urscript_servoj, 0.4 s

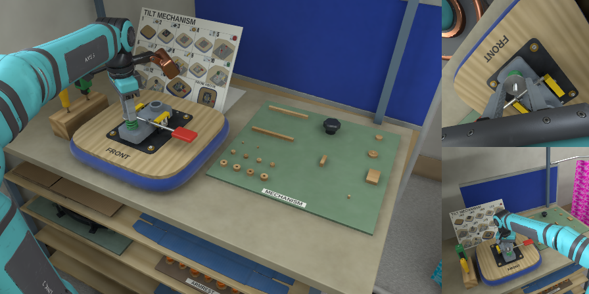R joints 24 -10 110 0 79 50, 511 -197 153, 0 0 -100, 96 27 0, 36. Base. Camera -415 -235 739, 76 -18 -63, -25 -97 -1
servoj([0.4120, -0.1738, 1.9281, 0.0003, 1.3831, 0.8805])
rq_move(170)
set_base([0.000, 0.000, 0.0000])

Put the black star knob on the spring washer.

servoj([0.4117, -0.1736, 1.9298, -0.0003, 1.3825, 0.8807])
rq_move(136)
set_base([0.000, 0.000, 0.0006])
